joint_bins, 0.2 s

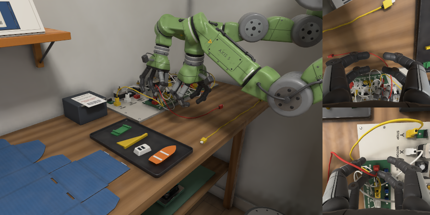R joints -29 39 41 15 45 -102 62, 599 159 75, 3 27 -96, 100 -2 3, 48, tips 18 -31 147, 18 33 147, -18 9 143, -18 -7 143. L joints 2 -41 75 88 72 -152 -45, 405 180 88, 12 -12 -99, 34 94 -7, 26, tips 18 21 131, 18 -21 131, -18 -22 131, -18 21 131. Torso joints 648. Base. Camera -28 831 416, 60 -69 -41, -75 -66 1

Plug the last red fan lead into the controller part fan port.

128 129 126 128 127 130 127 97 128 128 128 128 128 128 128 128 128 128 128 128 128 128 128 128 128 128 128 53 128 128 128 128 128 128 128 128 128 128 128 128 128 128 128 128
